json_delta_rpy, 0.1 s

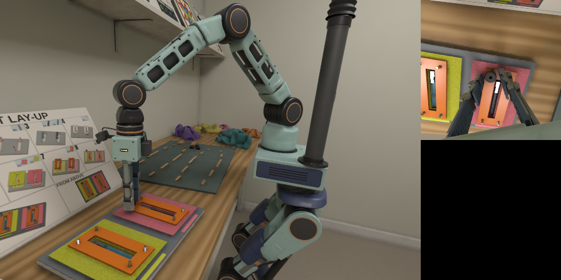R 393 413 52, 0 0 -100, 36 -93 0, 36. Base. Camera 47 845 359, 29 -93 -24, -95 -31 6

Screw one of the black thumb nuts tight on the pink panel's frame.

{"arm": {"position": {"x": 0.2, "y": -0.3, "z": 0.0}, "rotation": {"roll": 0.0, "pitch": -0.1, "yaw": 12.0}}}
